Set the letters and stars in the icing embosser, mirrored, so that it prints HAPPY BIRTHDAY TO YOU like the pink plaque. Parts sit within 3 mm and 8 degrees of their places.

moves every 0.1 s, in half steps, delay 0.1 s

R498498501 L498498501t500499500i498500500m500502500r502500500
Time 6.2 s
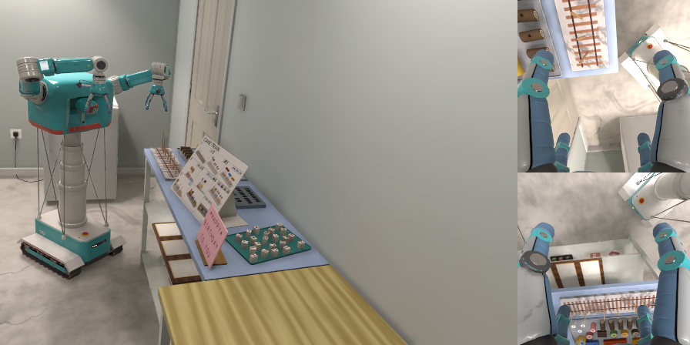C519 R319615730501600501546499589126t500427623i572500623m500572623r428500623e255574696 L368619810500600500453500411126t500573623i573500623m500427623r427500623e358579880

Lt500497500i495500501m500505501r505500501
Lt500479505i481500505m500519505r519500505
Lt500471506i481500504m500519504r519500504
Lt500470504i481500503m500519503r519500503
Lt500467498i481500502m500519502r519500502
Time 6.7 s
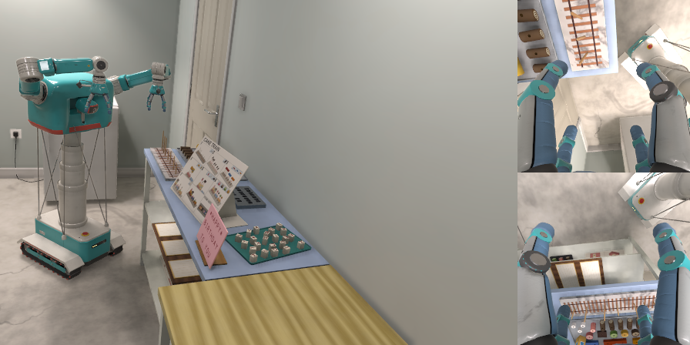C519 R319615730500600501546499589126t500427623i572500623m500572623r428500623e255574696 L369619810500600500454500411092t500550628i556500627m500444627r444500627e358579880

Lt500465491i481500500m500519500r519500500
Lt500466486i481500499m500519499r519500499
Lt500470480i482500497m500518497r518500497
Lt500475479i485500497m500518496r515500497
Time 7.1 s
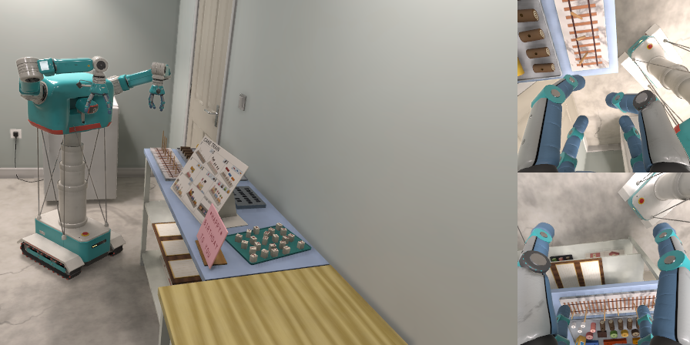C519 R319615730500600501546499589126t500427623i572500623m500572623r428500623e255574696 L369619810500600500454500411028t500508618i534500627m500466627r466500627e358579880

Lt500480482i489500496m500518495r511500496
Lt500485485i493500497m500517494r507500497
Lt500488483m500516493
Lm500516492
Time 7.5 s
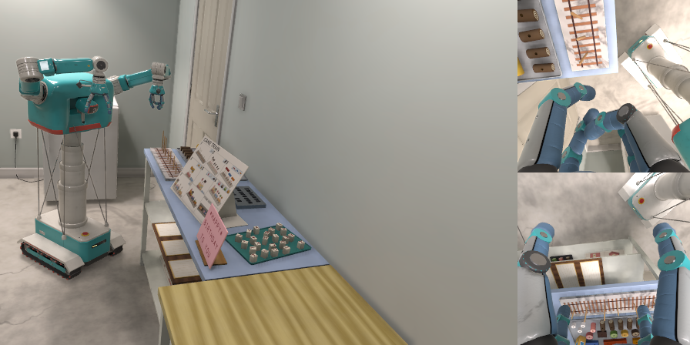C519 R319615730500600501546499589126t500427623i572500623m500572623r428500623e255574696 L369619810500600500454500411000t500482596i521500623m500487622r479500623e358579880

Lt500496492m500515491
L499496502t500498495m500514490
L497494503m500514490
Lm500513489
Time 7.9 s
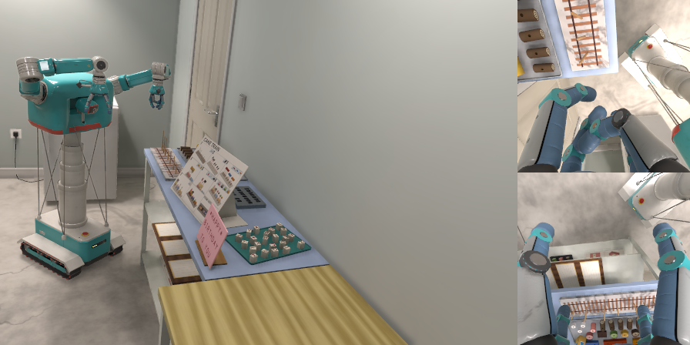C519 R319615730500600501546499589126t500427623i572500623m500572623r428500623e255574696 L369619811500600500454500411000t500478587i520500623m500496615r480500623e358579880

Lm500513489
L498496501m500513489
Lm500512488
R498494501 Lt500498499m500512488
R498488501e505506496 L498490501m500511488e502500499
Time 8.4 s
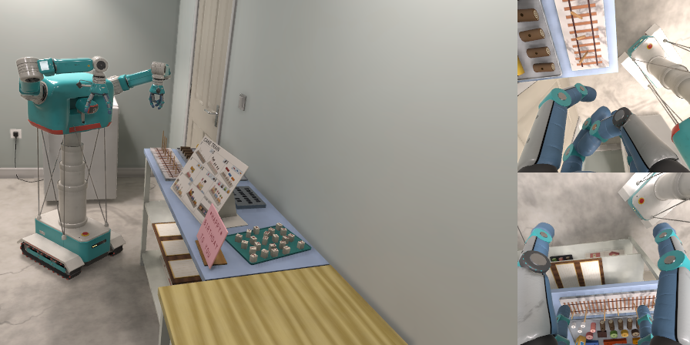C519 R319615730500600501546499589126t500427623i572500623m500572623r428500623e255574696 L368619811500600500454500411000t500479585i520500623m500501609r480500623e358579880

R499476502e510508493 L496476501t500498500m500511488e504494499
R499464502e512498492 L496464501m500510488e504484499
R496454501e511488495 L498454501m500510488e503474497
R496446501e510480499 L499444502m500510488e501468496
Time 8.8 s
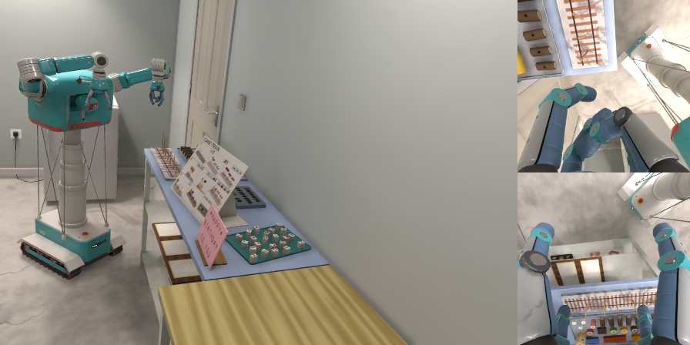C519 R318609730500600501546499589126t500427623i572500623m500572623r428500623e257575695 L368613811500600500454500411000t500478584i520500623m500503603r480500623e358577880

R498448501e509478502 L498448501m500509488e501470496
R500456500e506478500 L498458501t500498501m500509488e501470498
R498460501e506476498 L498460501m500509488e502468499
R498456501e506472500 L498456501m500509488e500466500
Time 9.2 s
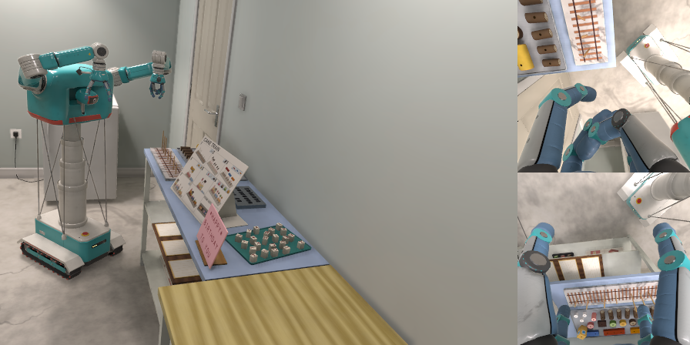C519 R318599730500600501546499589126t500427623i572500623m500572623r428500623e259570695 L368603811500600500453500411000t500478583i520500623m500503601r480500623e359570879

R499456502e506472500 L498454501m500509488e499466498
R499458502e506474500 L499458502t500499503m500509488e500468500
R498460501e504474501 L498460501t500499503m500509488e500468500
R498460501e504476501 L498462501m500509488e501470498
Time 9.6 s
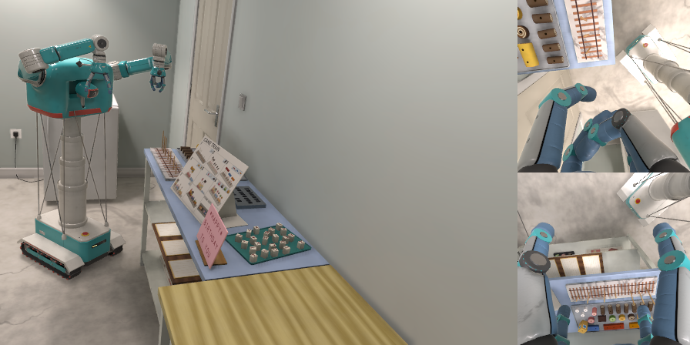C519 R318590730500600501546499589126t500427623i572500623m500572623r428500623e260564695 L368594811500600500454500411000t500477582i520500623m500504600r480500623e359562879

R498460501e506476500 L498460501m500508488e501470498
R498460501e506476500 L498460501m500508488e502468499
R498460501e506476500 L498460501m500508487e502468499
R498466501e506480498 L498464501m500508488e502472499
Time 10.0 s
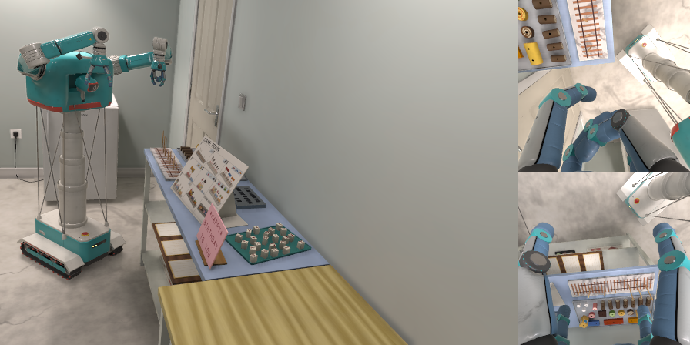C519 R319582730500600501546499589126t500427623i572500623m500572623r428500623e261558696 L368585811500600500453500411000t500477581i520500623m500504598r480500623e359555878

R498474501e506488498 L498474501t500500503e504480501
Re506502500 Le504494499
Lt500500504
hold
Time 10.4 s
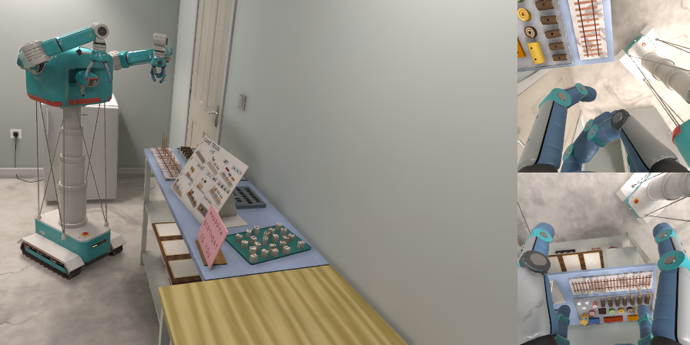C519 R318578730500600501546499589126t500427623i572500623m500572623r428500623e263555695 L368582811500600501453500412000t500477581i520500623m500504597r480500623e359551878

hold
hold
hold
B501500495
B502500486
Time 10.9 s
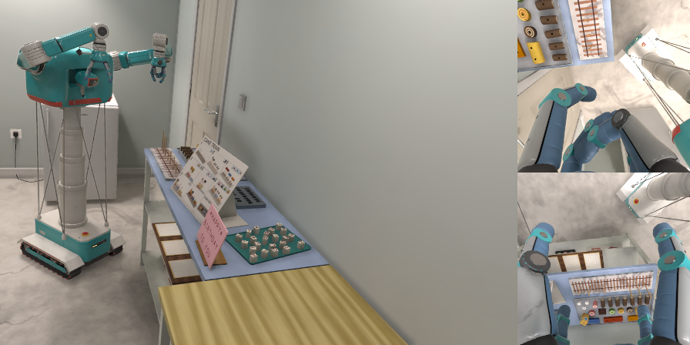C519 R318578730500600501546499589126t500427623i572500623m500572623r428500623e263556695 L368581811500600500453500412000t500477581i520500623m500505596r480500623e359551878

B504500473
Lt500500504 B506499463
B507498455
R499498498 L501498497 B508496449
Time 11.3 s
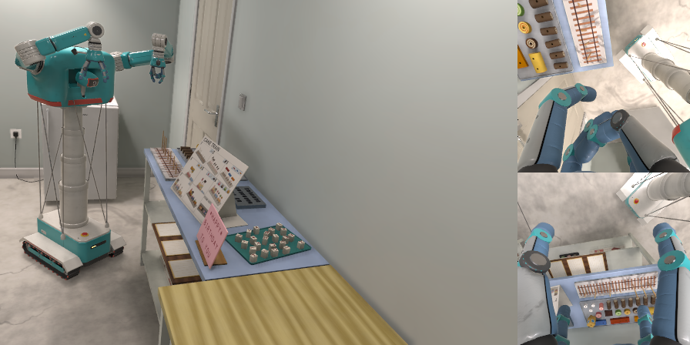C519 R313578725500600501553499585126t500427623i572500623m500572623r428500623e255556694 L369581802500600500447500415000t500477581i520500623m500504597r480500623e365551869

B509494442
L499498498 B510492439
R497498499 L497498499 B511489438
B512487440
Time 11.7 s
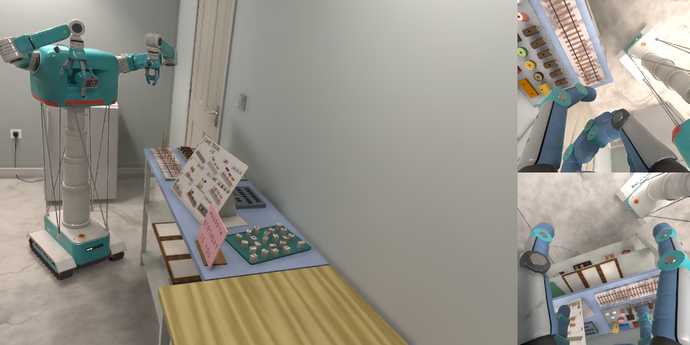C519 R297578712501600501569499573126t500427623i572500623m500572623r428500623e234556694 L367581776500600500431500427000t500477581i520500623m500505597r480500623e376551844

B512484443
B511481444
B510478446
B509475449
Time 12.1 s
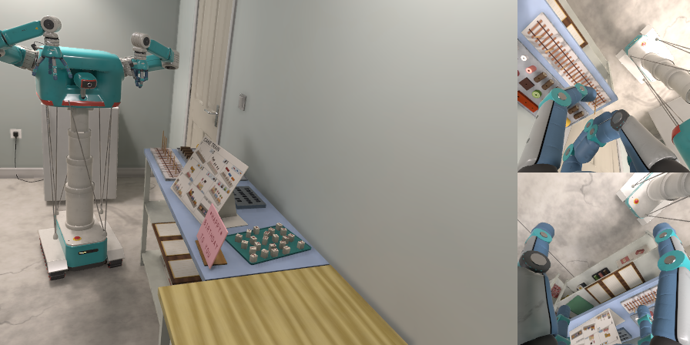C519 R275578700501600501584499554126t500427623i572500623m500572623r428500623e209556698 L358581746500600500416500446000t500477581i520500623m500505597r480500623e384551809

B508473452
B508470456
R500498500 B507468463
B505465471
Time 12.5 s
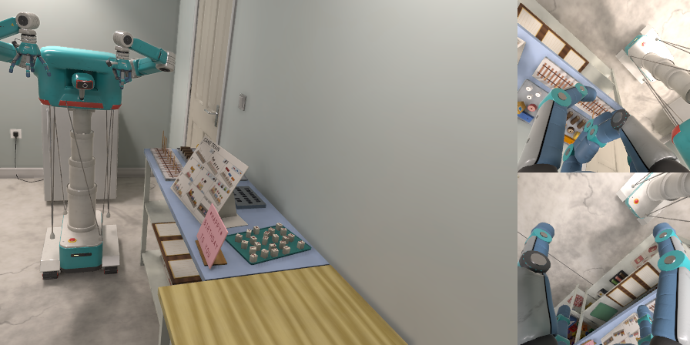C519 R254578695501600501594499535126t500427623i572500623m500572623r428500623e190556706 L345581721500600500406500465000t500477581i520500623m500505597r480500623e384551777

B505463479
B505461486
B504460495
R503496504 B503459499
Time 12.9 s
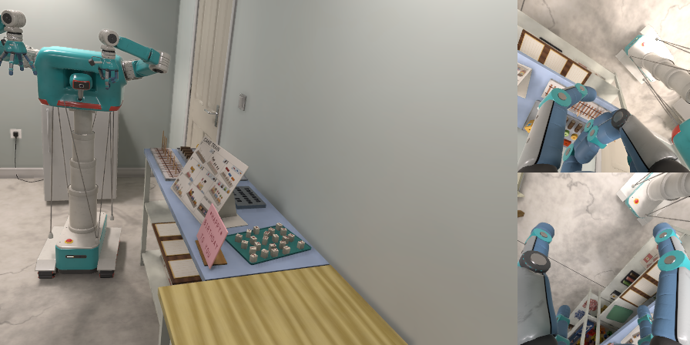C519 R242578693501600501597499523126t500427623i572500623m500572623r428500623e180556713 L336581709500600500403501477000t500477580i520500623m500505596r480500623e381551760

hold
Lt500500504
hold
hold
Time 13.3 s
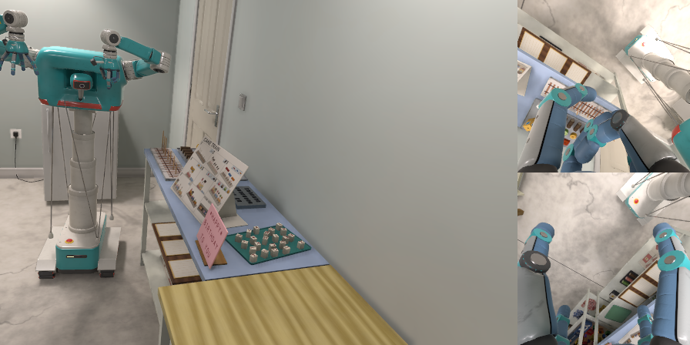C519 R244578694501600500597499524126t500427623i572500623m500572623r428500623e181556712 L337581710500600500403500476000t500477581i520500623m500505597r480500623e381551762

hold
hold
L500496504
hold
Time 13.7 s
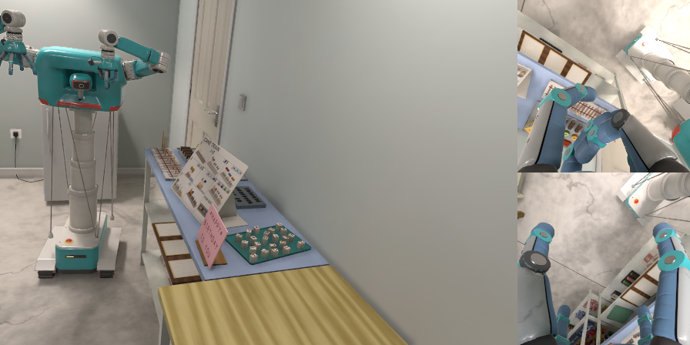C519 R242578694501600500597499523126t500427623i572500623m500572623r428500623e179556714 L335581709500600500403500477000t500477580i520500623m500505596r480500623e381551760

hold
hold
B501500500
B503500501
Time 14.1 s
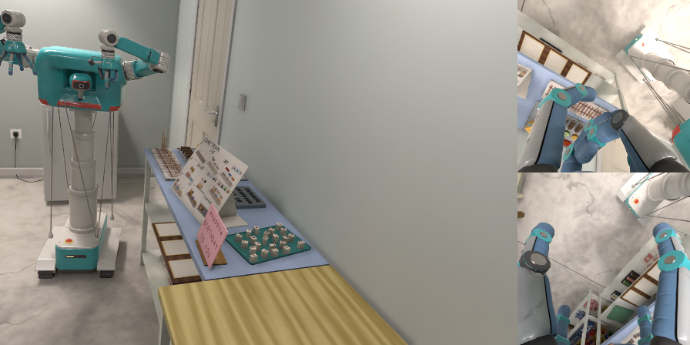C519 R242578694501600501597499523126t500427623i572500623m500572623r428500623e180556714 L336581709500600500403500477000t500477580i520500623m500505597r480500623e381551760

B510500505
B516500510
B520500512
B523500514
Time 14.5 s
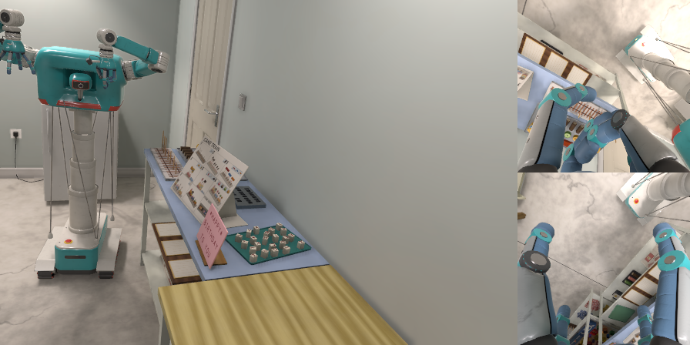C519 R241578692501600500598499522126t500427623i572500623m500572623r428500623e179556712 L335581706501600500402501479000t500477580i520500623m500505597r480500623e381551756

B526500515
B530501517
Lt500500505 B534501519
B537502518
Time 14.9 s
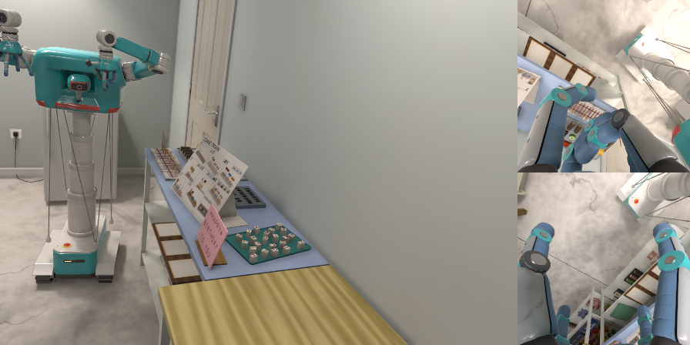C519 R245577681501600500597499523126t500427623i572500623m500572623r428500623e183556700 L338581696501600500403501477000t500477580i520500623m500505596r480500623e384551746

Lt500500504 B540503518
B544504516
B548504512
B552505508
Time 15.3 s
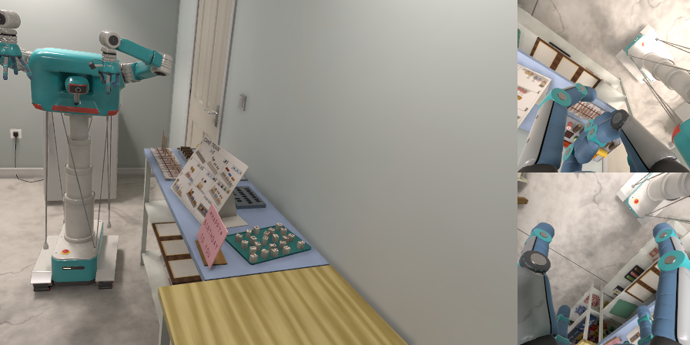C519 R254578662501600500596499528126t500427623i572500623m500572623r428500623e191556679 L347581682500600500404501473000t500477580i520500623m500505597r480500623e390551735

B555505507
Lt500500505 B557505504
B560505501
B562505500
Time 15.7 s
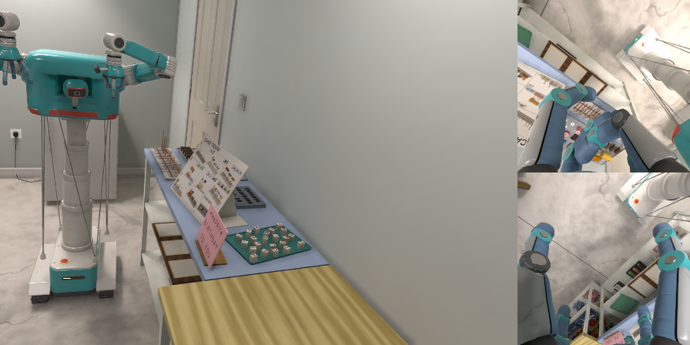C519 R268578638501600501595499533126t500427623i572500623m500572623r428500623e203556651 L359582662500600500405500468000t500477580i520500623m500505596r480500623e399551718

B564505499
B567505497
Lt500500504 B569505496
B570504496
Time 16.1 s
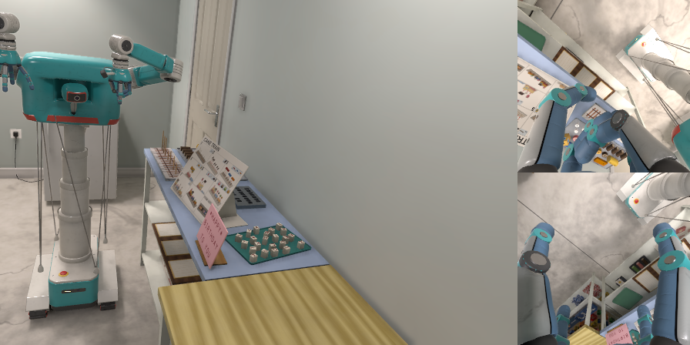C519 R283578611501600501593499537126t500427623i572500623m500572623r428500623e218556621 L373581640500600500407500463000t500477580i520500623m500505597r480500623e410551697

B571504497
B572504499
B573504500
Lt500500505 B573504499
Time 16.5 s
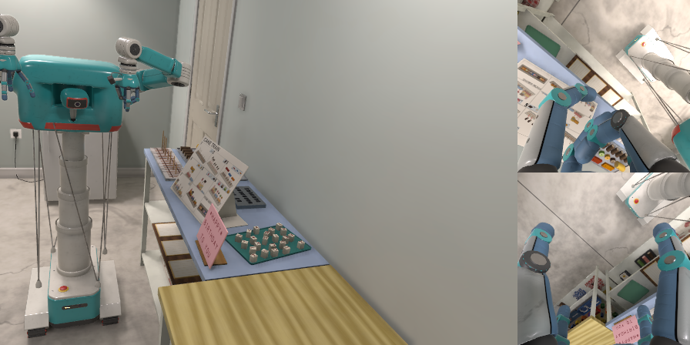C519 R300578581501600501591499541126t500427623i572500623m500572623r428500623e235556588 L389581614500600500409501459000t500477580i520500623m500505597r480500623e423551673

B574503500
B574503500
B574503502
B573503502
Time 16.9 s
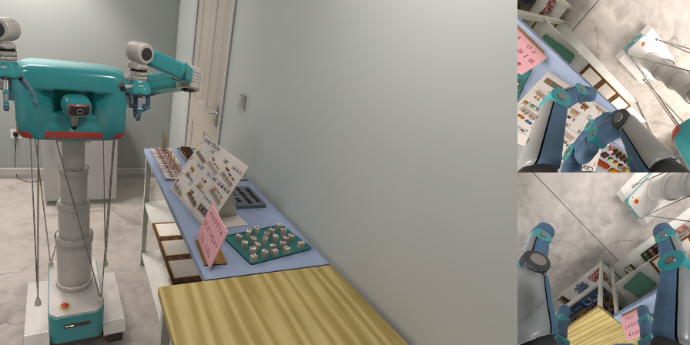C519 R318578551501600501589499545126t500427623i572500623m500572623r428500623e253556556 L406581588500600500411501455000t500477580i520500623m500505596r480500623e438551648

Lt500500504 B572503501
B572503501
B570503501
B568503501
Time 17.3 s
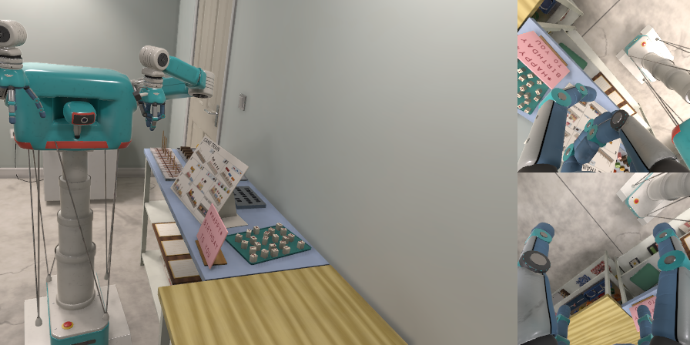C519 R338578523501600501587499549126t500427623i572500623m500572623r428500623e273556524 L424581563500600500413501451000t500477580i520500623m500505597r480500623e454551625

Lt500500505 B567503501
B565503500
B563503499
B560503499
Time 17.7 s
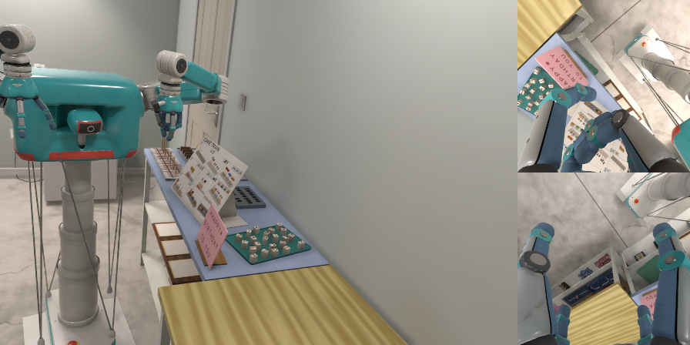C519 R358578497501600501585499553126t500427623i572500623m500572623r428500623e293556496 L442581542500600500415500447000t500477580i520500623m500505596r480500623e469551604

B557503499
B555503497
Lt500500504 B552503496
B548503496
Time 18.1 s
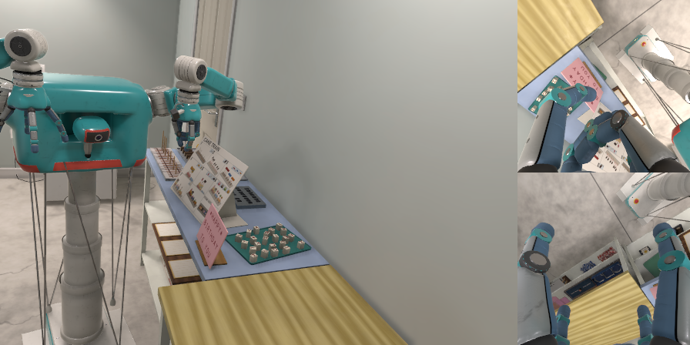C519 R376578476501600501583499556126t500427623i572500623m500572623r428500623e310556473 L458581524500600500417500444000t500477580i520500623m500505597r480500623e483551587

B544503496
B541503494
Lt500500505 B538503493
B534503493
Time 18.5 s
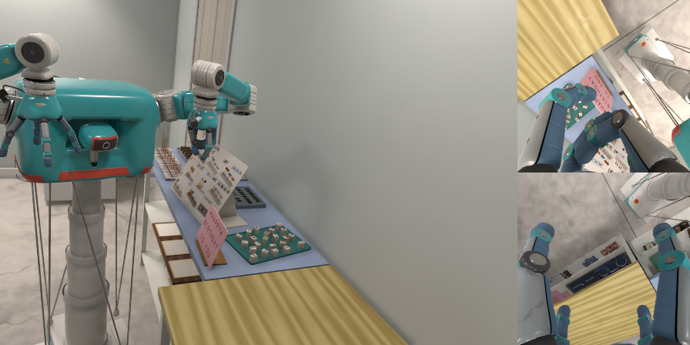C519 R390578460501600501581499558126t500427623i572500623m500572623r428500623e325556455 L471581510500600500419500442000t500477580i520500623m500505596r480500623e494551574

B529503492
B525503491
B521503490
B517503491
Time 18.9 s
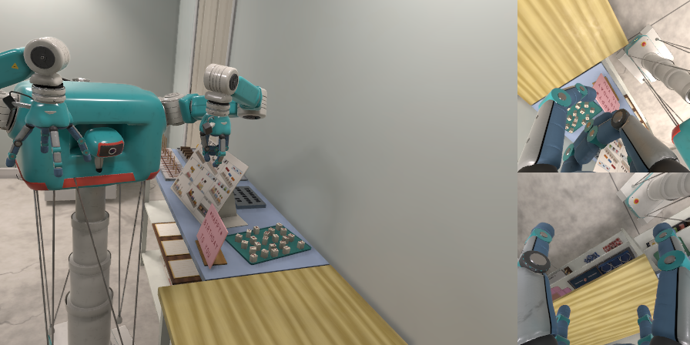C519 R400578450501600501580499560126t500427623i572500623m500572623r428500623e335556443 L480581501500600500420500440000t500476580i520500623m500505596r480500623e501551566

Lt500500504 B513503491
B508503492
hold
hold
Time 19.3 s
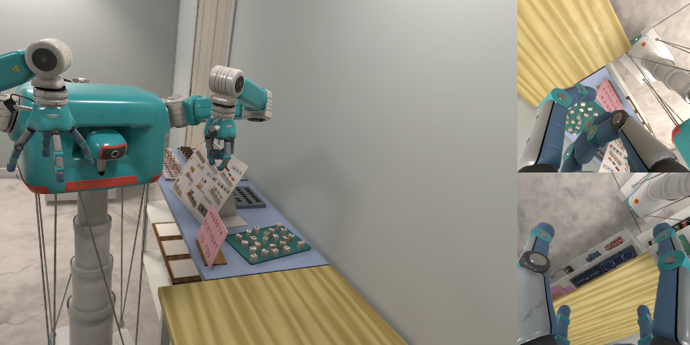C519 R403578445501600501581499559126t500427623i572500623m500572623r428500623e337556439 L483582495500600501419500441000t500477580i520500623m500505597r480500623e505551560

Lt500500505
hold
hold
hold
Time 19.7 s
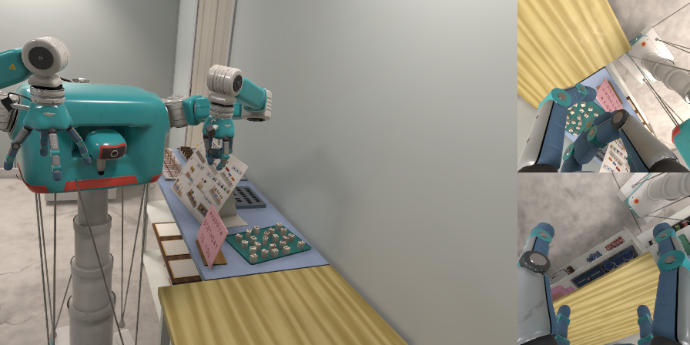C519 R402578445501600501581499558126t500427623i572500623m500572623r428500623e336556439 L482581495500600500419500442000t500476580i520500623m500505596r480500623e505551559

hold
B500500500 E501500
Lt500500504 E515504
E543511
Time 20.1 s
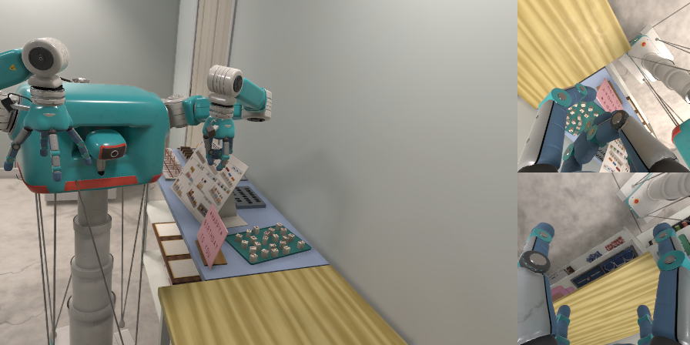C519 R402578445501600501581499558126t500427623i572500623m500572623r428500623e336556439 L482581495500600500419500442000t500477580i520500623m500505597r480500623e505551559

E577519
E606526
Lt500500505 E624530
E625530
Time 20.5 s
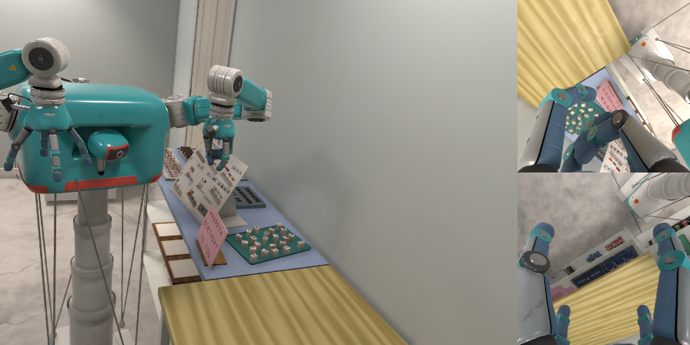C519 R402578445501600501581499558126t500427623i572500623m500572623r428500623e336556439 L482581495500600500419500442000t500477580i520500623m500505596r480500623e505551559

E610527
E580520
E546511
hold
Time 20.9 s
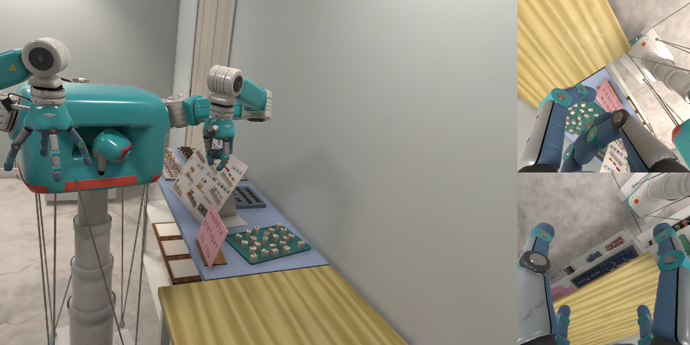C519 R402578445501600501581499558126t500427623i572500623m500572623r428500623e336556439 L482581495500600500419500442000t500476580i520500623m500505596r480500623e505551559

hold
Lt500500504
hold
hold
